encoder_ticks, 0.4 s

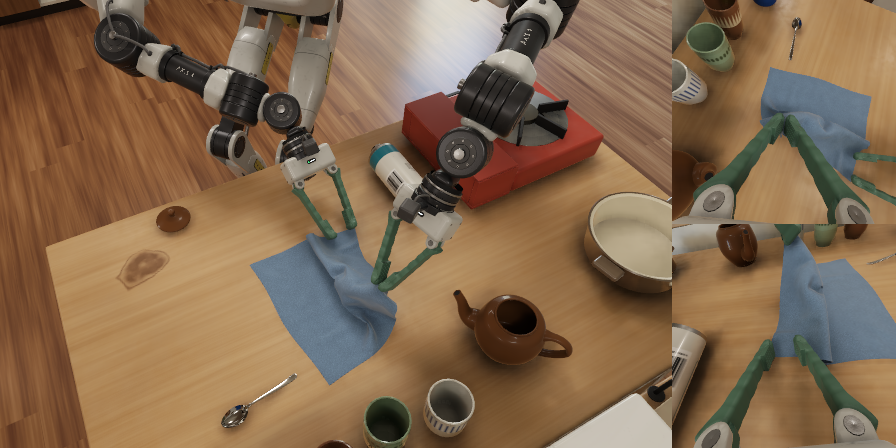R joints 88 -19 -91 65 -12 -44 -110, 550 367 741, 51 63 -58, 78 -63 0, 31. L joints 104 68 -73 86 -54 3 -108, 698 488 820, 48 -31 -82, -54 -84 0, 2. Torso joints 316. Camera 1180 557 1559, -60 -19 -78, -30 95 0
3045,1836,1015,2792,1915,1551,799,31,3234,2819,1221,3021,1436,2083,823,2,316

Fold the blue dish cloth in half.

3048,1821,1028,2773,1904,1539,809,31,3235,2819,1221,3020,1436,2084,822,2,316
